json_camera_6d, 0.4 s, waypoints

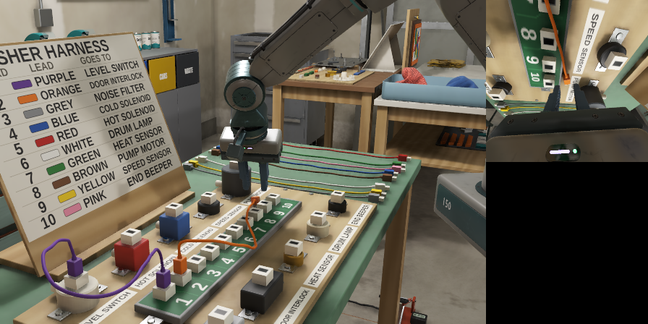R 24 42 1038, 9 78 62, -97 -6 22, 26. Base. Camera 417, 0 -95 -30
{"arm": {"position": [0.024, 0.042, 1.038], "rotation": [-0.207, 0.626, -0.752, -0.974, -0.061, 0.217], "gripper": 0.026}, "base": [0.000, 0.000, 0.000]}

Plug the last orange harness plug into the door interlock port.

{"arm": {"position": [0.025, 0.063, 1.045], "rotation": [-0.207, 0.625, -0.753, -0.974, -0.063, 0.216], "gripper": 0.026}, "base": [0.001, 0.000, 0.000]}
